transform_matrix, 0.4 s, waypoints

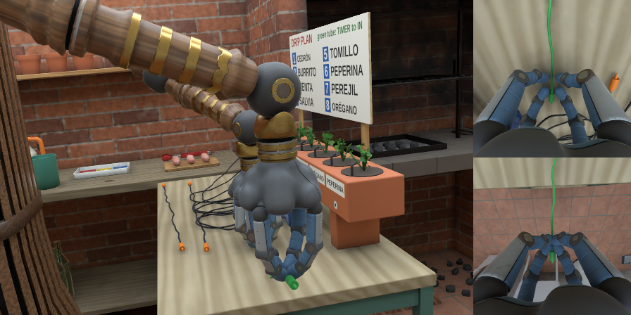R 562 -661 120, 0 0 -100, 69 -73 0, 3, tips 0 -10 177, 9 0 176, 1 12 178, -11 -1 178. L 597 -281 18, 0 0 -100, -78 -62 0, 25, tips 0 22 178, 23 0 179, 0 -22 179, -23 0 179. Base. Camera 402 -1271 434, 15 97 -20, 98 -17 -9
right matrix: 0.728 0.685 -0.001 0.562 0.685 -0.728 0.000 -0.661 -0.001 0.000 -1.000 0.120; gripper: 0.003; thumb: 0.000 -0.010 0.177; index: 0.009 0.000 0.176; middle: 0.001 0.012 0.178; ring: -0.011 -0.001 0.178
left matrix: 0.621 -0.784 0.001 0.597 -0.784 -0.621 0.005 -0.281 -0.003 -0.004 -1.000 0.018; gripper: 0.025; thumb: 0.000 0.022 0.178; index: 0.023 0.000 0.179; middle: 0.000 -0.022 0.179; ring: -0.023 0.000 0.179
base: 0.000 0.000 0.000

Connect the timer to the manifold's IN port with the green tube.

right matrix: 0.728 0.686 -0.001 0.562 0.686 -0.728 -0.002 -0.661 -0.002 0.000 -1.000 0.120; gripper: 0.000; thumb: 0.000 0.004 0.168; index: -0.011 0.000 0.163; middle: 0.000 -0.011 0.163; ring: 0.011 0.000 0.162
left matrix: 0.621 -0.783 0.001 0.597 -0.783 -0.621 0.005 -0.281 -0.004 -0.004 -1.000 0.015; gripper: 0.022; thumb: 0.000 0.020 0.178; index: 0.020 0.000 0.179; middle: 0.000 -0.019 0.179; ring: -0.020 0.000 0.179
